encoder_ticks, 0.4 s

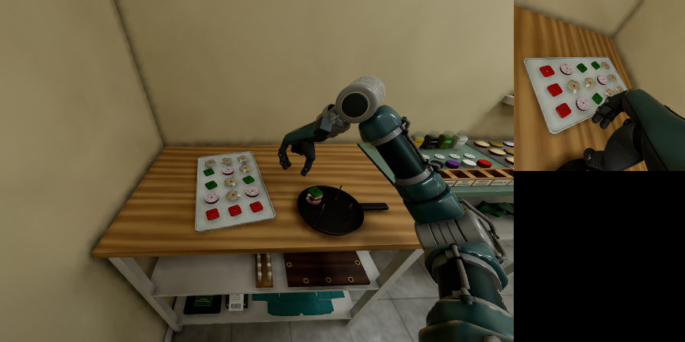R joints 59 54 -24 108 79 -96 5, 516 -227 1066, -1 0 -100, 83 56 -1, 36, tips 15 21 125, 24 72 125, 7 72 125, -10 40 66, -21 39 60. Torso joints 638. Base. Head -14 37. Camera 138 -25 1373, 77 -19 -61, -25 -97 0
2723,2664,1772,3281,2948,951,2106,36,15,21,125,24,72,125,7,72,125,-10,40,66,-21,39,60,638,0,0,2048,1886,2472

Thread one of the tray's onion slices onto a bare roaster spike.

2722,2665,1774,3283,2949,951,2107,37,15,21,125,24,72,125,7,72,125,-10,41,65,-22,39,59,638,80,50,2006,1887,2472
